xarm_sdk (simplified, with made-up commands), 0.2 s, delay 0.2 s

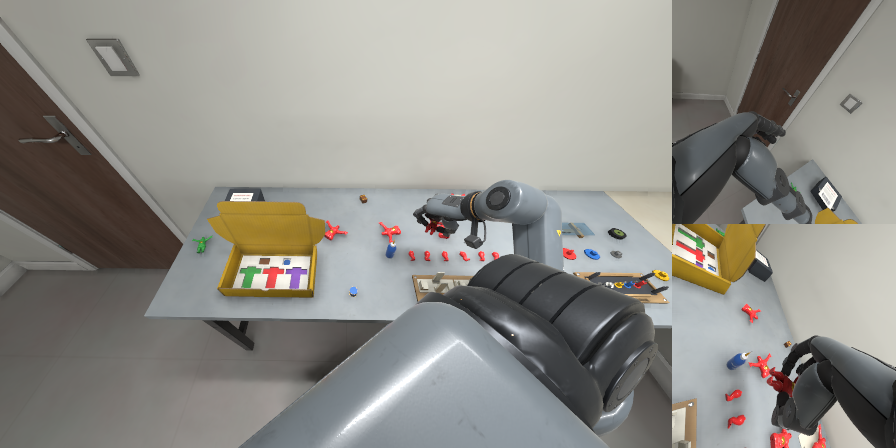R 281 -485 167, 5 -20 -98, 99 12 3, 10, tips 17 27 107, 25 64 109, 6 44 64, -13 42 56. L 518 312 429, 39 -80 -45, -85 -50 14, 96, tips 17 13 122, 29 -106 123, 6 -107 125, -18 -107 121. Base. Head -35 50. Camera 112 -44 645, 53 -37 -77, -57 -82 0
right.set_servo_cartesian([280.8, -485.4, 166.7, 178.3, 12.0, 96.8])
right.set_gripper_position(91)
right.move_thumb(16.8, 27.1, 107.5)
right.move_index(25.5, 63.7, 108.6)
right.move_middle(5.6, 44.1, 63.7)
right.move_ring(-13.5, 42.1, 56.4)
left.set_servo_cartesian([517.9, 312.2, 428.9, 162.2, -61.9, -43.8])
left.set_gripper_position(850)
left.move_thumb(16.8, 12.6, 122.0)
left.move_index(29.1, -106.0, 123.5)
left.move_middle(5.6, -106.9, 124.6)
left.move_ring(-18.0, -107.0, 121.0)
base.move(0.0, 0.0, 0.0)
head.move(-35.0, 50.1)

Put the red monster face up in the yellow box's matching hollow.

right.set_servo_cartesian([318.0, -367.3, 162.5, 178.1, 11.5, 107.7])
right.set_gripper_position(0)
right.move_thumb(18.1, 28.8, 105.9)
right.move_index(24.5, 58.7, 106.4)
right.move_middle(5.6, 44.1, 63.6)
right.move_ring(-13.4, 42.2, 56.4)
left.set_servo_cartesian([518.9, 312.2, 428.5, 162.2, -61.9, -43.8])
